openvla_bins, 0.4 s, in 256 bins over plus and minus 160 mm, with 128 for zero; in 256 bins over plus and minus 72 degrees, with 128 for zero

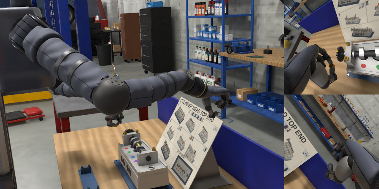R 277 66 1190, 43 85 30, 70 -52 49, 12, tips 17 28 107, 17 66 108, 6 43 74, -9 40 66, -21 39 59. L -120 145 1528, 6 97 24, -62 22 -76, 2, tips 18 -34 106, 18 -58 108, 6 -45 63, -10 -43 56, -22 -42 51. Base. Camera 1452, -5 -97 -23

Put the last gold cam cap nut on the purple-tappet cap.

128 128 128 128 128 128 31 128 128 128 128 128 128 128 128 128 128 128 128 128 128 128 162 138 66 129 157 135 0 128 128 128 129 129 127 128 128 128 128 128 128 128 128 128 128 128 128
